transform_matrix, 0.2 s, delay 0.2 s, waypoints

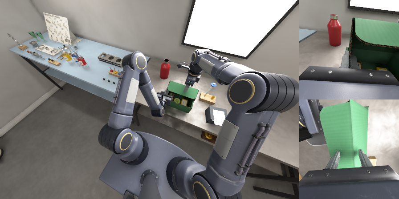R 534 -10 213, -1 0 -100, 100 0 -1, 54. L 524 110 121, 98 4 -21, 4 -100 1, 2. Base. Head 25 57. Camera 36 31 734, 49 23 -84, 43 -90 0
right matrix: -0.003 1.000 -0.007 0.534 1.000 0.003 0.002 -0.010 0.002 -0.007 -1.000 0.213; gripper: 0.054
left matrix: 0.207 0.041 0.977 0.524 0.021 -0.999 0.037 0.110 0.978 0.013 -0.208 0.121; gripper: 0.002
base: 0.000 0.000 0.000
head: 0.441 0.999

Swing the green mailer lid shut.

right matrix: -0.001 1.000 0.007 0.545 1.000 0.001 0.009 -0.011 0.009 0.007 -1.000 0.187; gripper: 0.041
left matrix: 0.209 0.044 0.977 0.525 0.023 -0.999 0.040 0.109 0.978 0.014 -0.210 0.122; gripper: 0.003
head: 0.435 0.999
